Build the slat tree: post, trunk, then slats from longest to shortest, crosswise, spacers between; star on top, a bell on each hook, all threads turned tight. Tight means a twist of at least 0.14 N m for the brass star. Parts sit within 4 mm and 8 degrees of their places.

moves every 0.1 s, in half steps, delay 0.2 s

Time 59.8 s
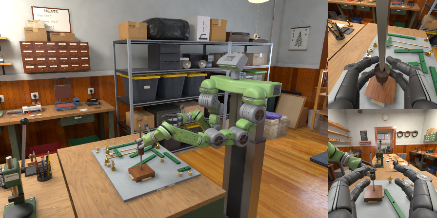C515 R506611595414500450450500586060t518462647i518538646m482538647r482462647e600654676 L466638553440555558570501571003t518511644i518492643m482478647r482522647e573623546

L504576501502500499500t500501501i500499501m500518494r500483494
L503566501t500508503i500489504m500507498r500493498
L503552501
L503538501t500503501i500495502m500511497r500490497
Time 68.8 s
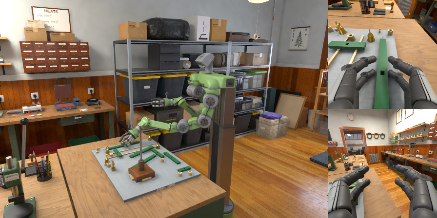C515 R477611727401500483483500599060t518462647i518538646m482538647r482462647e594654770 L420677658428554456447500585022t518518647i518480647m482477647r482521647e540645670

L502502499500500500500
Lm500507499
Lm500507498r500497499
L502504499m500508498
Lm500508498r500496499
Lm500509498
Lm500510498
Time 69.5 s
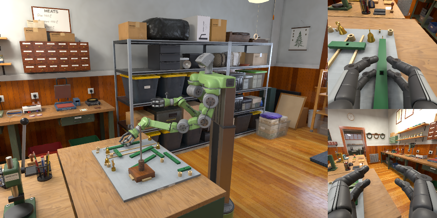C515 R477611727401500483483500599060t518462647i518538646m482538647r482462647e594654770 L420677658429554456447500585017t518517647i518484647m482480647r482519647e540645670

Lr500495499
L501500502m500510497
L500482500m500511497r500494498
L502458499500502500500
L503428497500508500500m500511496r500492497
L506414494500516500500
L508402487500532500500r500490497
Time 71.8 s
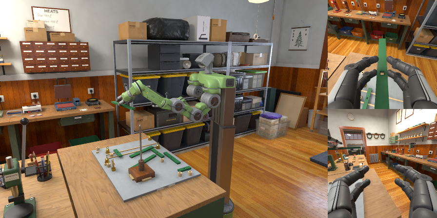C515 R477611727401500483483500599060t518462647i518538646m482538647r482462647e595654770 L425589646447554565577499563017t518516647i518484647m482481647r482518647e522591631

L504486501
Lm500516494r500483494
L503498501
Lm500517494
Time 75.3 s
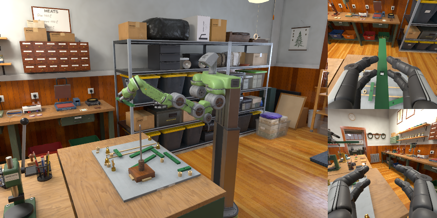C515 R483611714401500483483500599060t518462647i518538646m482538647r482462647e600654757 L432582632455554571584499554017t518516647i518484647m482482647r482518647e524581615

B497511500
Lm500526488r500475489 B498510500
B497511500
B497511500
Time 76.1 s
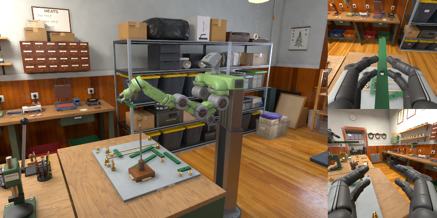C515 R487611705401500483483500599060t518462647i518538646m482538647r482462647e604654749 L436582624455554571584499554017t518516647i518484647m482482647r482518647e528581608

Lm500527487 B497511499
Lr500473488 B498510499
Lm500528487 B498509500
B498509500
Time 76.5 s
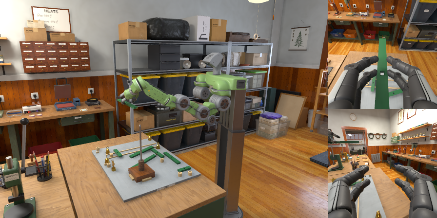C515 R489611701401500483483500599060t518462647i518538646m482538647r482462647e606654744 L438582619455554571584499553017t518516647i518484647m482482647r482518647e530581602

B497509500
Lr500472487 B498509500
B498508500
B498508500
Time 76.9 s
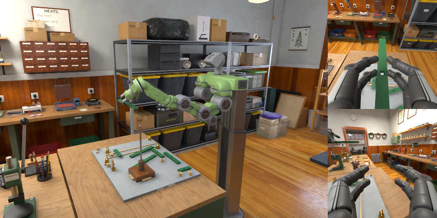C515 R491611697401500483483500599060t518462647i518538646m482538647r482462647e608654740 L439582616455554571584499554017t518516647i518484647m482482647r482518647e531581599

Lm500529487 B498507500
B498507500
Lm500529486r500471486 B498506500
B499506500
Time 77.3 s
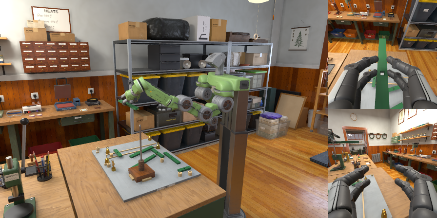C515 R492611694401500483483500599060t518462647i518538646m482538647r482462647e609654738 L440582613455554571584499554017t518516647i518484647m482482647r482518647e532581597

B499505500
B499505500
Lm500530486 B499504500
Lr500470486 B499504500
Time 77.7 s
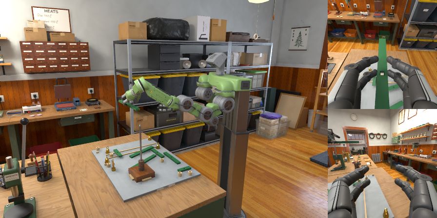C515 R493611692401500483483500599060t518462647i518538646m482538647r482462647e610654736 L441582611455554571584499554017t518516647i518484647m482482647r482518647e533581594

hold
Lm500530485r500470485 B499502500
hold
hold
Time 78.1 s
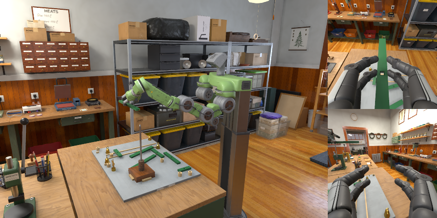C515 R493611691401500483483500599060t518462647i518538646m482538647r482462647e611654734 L442582609455554571584499554017t518516647i518484647m482482647r482518647e534581593

Lr500469485 B500501500
Lm500531485
B500502500
B499503500
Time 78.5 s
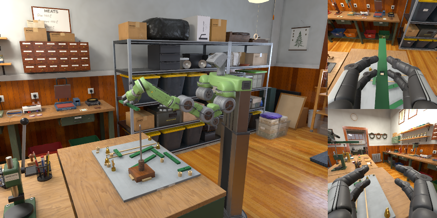C515 R494611691401500483483500599060t518462647i518538646m482538647r482462647e611654734 L442582609455554571584499554017t518516647i518484647m482482647r482518647e534581592

Lr500469484 B499504500
B499505500
Lm500531484r500468484 B499506500
Lm500532484 B498507499
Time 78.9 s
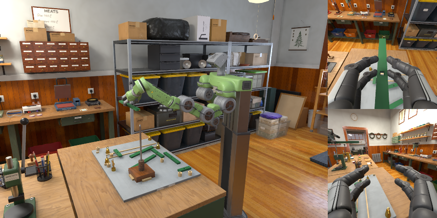C515 R494611689401500483483500599060t518462647i518538646m482538647r482462647e611654733 L443582608455554571584499554017t518516647i518484647m482482647r482518647e535581591

B498507500
B498508500
B498509500
B497509500
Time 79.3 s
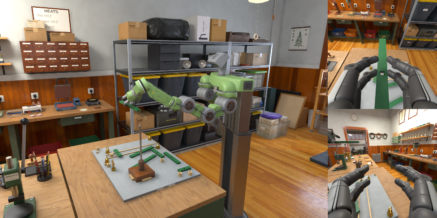C515 R495611686401500483483500599060t518462647i518538646m482538647r482462647e613654729 L444582605455554571584499553017t518516647i518484647m482482647r482518647e536581588

Lr500467483 B497510500
B497510500
Lm500533483 B498510499
B498510500
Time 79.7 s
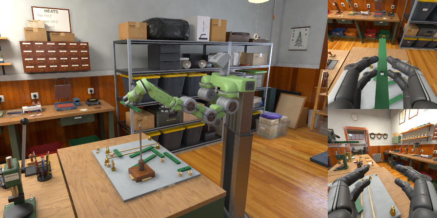C515 R497611682401500483483500599060t518462647i518538646m482538647r482462647e615654725 L446582601455554571585499553017t518516647i518484647m482482647r482518647e538581584

B497511500
B497511500
Lr500466483 B497510500
B498510500
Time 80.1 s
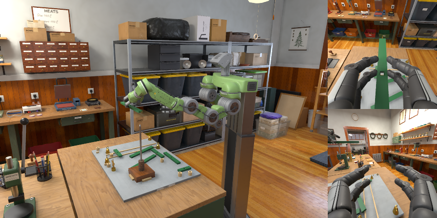C515 R499611679401500483483500599060t518462647i518538646m482538647r482462647e616654722 L447582597455554571585499553017t518516647i518484647m482482647r482518647e539581581

Lr500466482 B498509500
Lm500534482 B498509500
B497508500
B498508499
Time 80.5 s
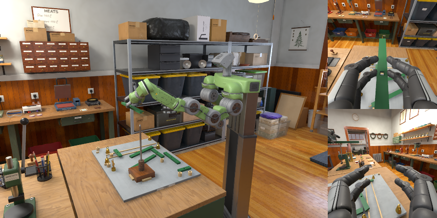C515 R501611675401500483483500599060t518462647i518538646m482538647r482462647e618654718 L449582593455554571585499553017t518516647i518484647m482482647r482518647e541581577

B498507500
Lr500465482 B499506500
B499505500
Lm500535482 B499504500
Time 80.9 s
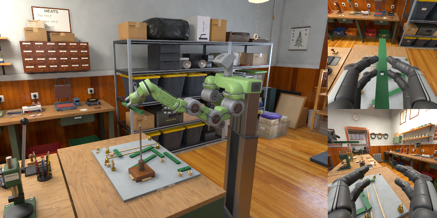C515 R502611671401500483483500599060t518462647i518538646m482538647r482462647e620654715 L451582590455554571585499553017t518516647i518484647m482482647r482518647e543581573

Lr500465481 B499503500
Lm500535481
B500501500
B498506500
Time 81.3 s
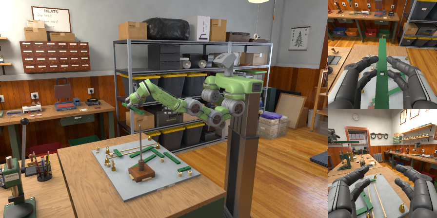C515 R503611670401500483483500599060t518462647i518538646m482538647r482462647e620654713 L451582589455554571585499553017t518516647i518484647m482482647r482518647e543581572

B495518500
B492532499
B489544499
B487551500
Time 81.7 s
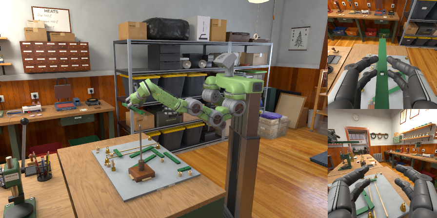C515 R504612668401500483483501599060t518462647i518538646m482538647r482462647e622654710 L452582587456555571585500553017t518516647i518484647m482482647r482518647e545581569

B486555500
B486554499
B487548499
Lm500536481 B490539499
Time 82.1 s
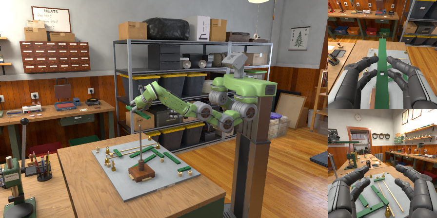C515 R516611642401500484484500599060t518462647i518538646m482538647r482462647e633654685 L464582560456554572585499553017t518516647i518484647m482482647r482518647e556581544

B493528500
B496514500
hold
hold
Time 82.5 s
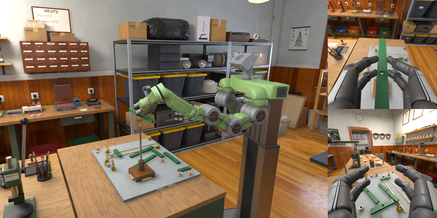C515 R521611630401500484484500599060t518462647i518538646m482538647r482462647e638654674 L469582549456554572585499553017t518516647i518484647m482482647r482518647e560581533

Lm500536480
Lr500464481
hold
hold
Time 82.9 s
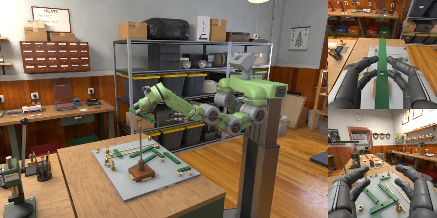C515 R520611632401500484484501599060t518462647i518538646m482538647r482462647e638654674 L468582551456554571585499553017t518516647i518484647m482482647r482518647e561581533

hold
hold
hold
Lr500464480
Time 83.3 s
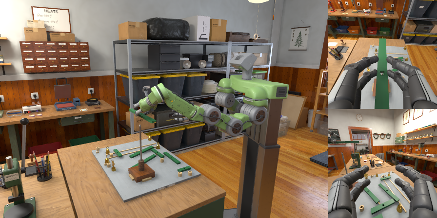C515 R521611631401500484484500599060t518462647i518538646m482538647r482462647e638654674 L469582549456554572585499553017t518516647i518484647m482482647r482518647e561581532

hold
L504500501
L501510508
L495522516
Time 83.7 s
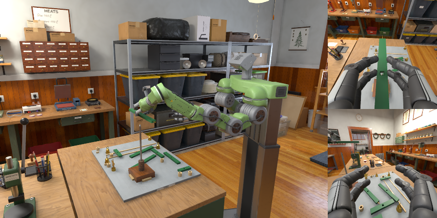C515 R521611631401500484484500599060t518462647i518538646m482538647r482462647e638654674 L469582550456554571585499553017t518516647i518484647m482482647r482518647e561581532

L491536524500502500500
L492546526501504502500
L496542518
L500530506
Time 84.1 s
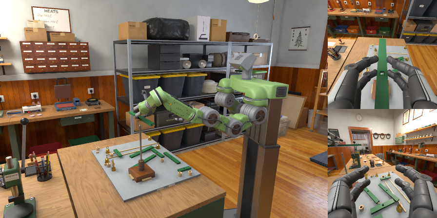C515 R521611631401500484484500599060t518462647i518538646m482538647r482462647e638654674 L467589554457554572586500552017t518516647i518484647m482482647r482518647e560587535

L503512501
L504504501
hold
hold
